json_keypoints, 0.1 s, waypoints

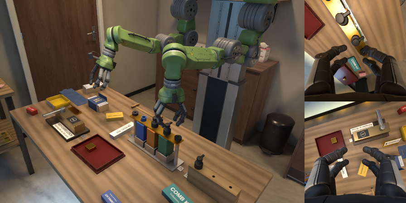R 620 -274 1061, 46 -6 -88, -24 -97 -6, 37, tips 18 -26 146, 18 26 146, -18 26 146, -18 -26 146. L 569 149 1033, 0 0 -100, -83 56 0, 40, tips 18 28 147, 18 -28 147, -18 -28 146, -18 28 146. Base. Camera 1131 599 1496, -63 -62 -47, -71 71 3
{"right": {"points": [564.4, -266.6, 1166.9, 626.9, -246.5, 1062.5, 613.5, -301.6, 1059.3], "thumb": [18.0, -26.4, 146.5], "index": [18.4, 26.4, 146.5], "middle": [-18.4, 25.8, 146.2], "ring": [-18.4, -25.6, 146.0]}, "left": {"points": [568.7, 148.8, 1153.0, 543.8, 165.6, 1033.1, 593.2, 131.9, 1033.0], "thumb": [18.2, 27.7, 146.5], "index": [18.4, -28.1, 146.5], "middle": [-18.4, -28.2, 146.3], "ring": [-18.4, 28.2, 146.3]}, "base": [0.0, 0.0, 0.000]}

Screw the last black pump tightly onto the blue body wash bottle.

{"right": {"points": [564.9, -266.1, 1167.1, 627.2, -245.7, 1062.6, 613.6, -301.2, 1059.3], "thumb": [18.0, -26.5, 146.4], "index": [18.4, 26.9, 146.4], "middle": [-18.4, 25.9, 146.1]}, "left": {"points": [567.2, 204.7, 1138.1, 537.7, 197.7, 1018.2, 595.6, 212.8, 1018.0], "thumb": [19.1, 27.3, 146.6], "index": [18.4, -28.2, 146.5], "middle": [-18.4, -28.3, 146.2], "ring": [-18.4, 27.5, 146.2]}, "base": [0.3, -0.1, 0.000]}
